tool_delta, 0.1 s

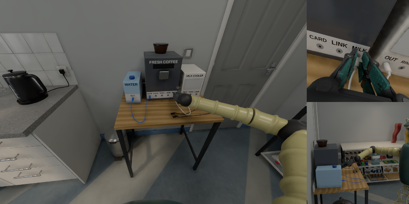R 190 464 762, -6 41 91, 100 1 6, 15. Camera 536, 0 57 82, 100 0 0

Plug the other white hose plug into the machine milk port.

R503501507500501500485
